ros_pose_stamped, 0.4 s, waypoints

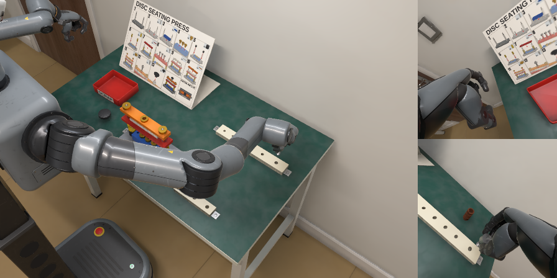R 673 -415 120, 1 0 -100, 98 20 1, 20, tips 17 28 123, 25 64 125, 6 65 124, -14 43 56. L 491 469 205, 1 -1 -100, -97 -26 0, 19, tips 17 -22 108, 26 -70 109, 6 -44 75, -13 -40 67. Base. Camera -95 -816 1222, 44 43 -79, 69 -72 0
right_pose: {position: {x: 0.6731, y: -0.4151, z: 0.1201}, orientation: {x: 0.631, y: 0.776, z: 0.001, w: 0.003}}
right_gripper: {position: 0.0199}
right_thumb: {thumb_x: 0.0167, thumb_y: 0.0280, thumb_z: 0.1235}
right_index: {index_x: 0.0251, index_y: 0.0642, index_z: 0.1247}
right_middle: {middle_x: 0.0056, middle_y: 0.0647, middle_z: 0.1243}
right_ring: {ring_x: -0.0135, ring_y: 0.0427, ring_z: 0.0564}
left_pose: {position: {x: 0.4908, y: 0.4687, z: 0.2046}, orientation: {x: 0.792, y: -0.610, z: 0.005, w: 0.002}}
left_gripper: {position: 0.0187}
left_thumb: {thumb_x: 0.0170, thumb_y: -0.0218, thumb_z: 0.1079}
left_index: {index_x: 0.0261, index_y: -0.0703, index_z: 0.1091}
left_middle: {middle_x: 0.0056, middle_y: -0.0437, middle_z: 0.0751}
left_ring: {ring_x: -0.0131, ring_y: -0.0400, ring_z: 0.0668}
base: {forward: 0.0000, left: 0.0000, turn_left: 0.000}

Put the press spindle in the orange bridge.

right_pose: {position: {x: 0.6733, y: -0.4150, z: 0.1239}, orientation: {x: 0.631, y: 0.776, z: 0.001, w: 0.002}}
right_gripper: {position: 0.0054}
right_thumb: {thumb_x: 0.0188, thumb_y: 0.0459, thumb_z: 0.1184}
right_index: {index_x: 0.0241, index_y: 0.0542, index_z: 0.1217}
right_middle: {middle_x: 0.0056, middle_y: 0.0567, middle_z: 0.1213}
right_ring: {ring_x: -0.0134, ring_y: 0.0427, ring_z: 0.0564}
left_pose: {position: {x: 0.4907, y: 0.4689, z: 0.2045}, orientation: {x: 0.792, y: -0.610, z: 0.005, w: 0.002}}
left_thumb: {thumb_x: 0.0170, thumb_y: -0.0219, thumb_z: 0.1079}
left_index: {index_x: 0.0264, index_y: -0.0703, index_z: 0.1090}
left_middle: {middle_x: 0.0056, middle_y: -0.0437, middle_z: 0.0752}
left_ring: {ring_x: -0.0133, ring_y: -0.0400, ring_z: 0.0662}
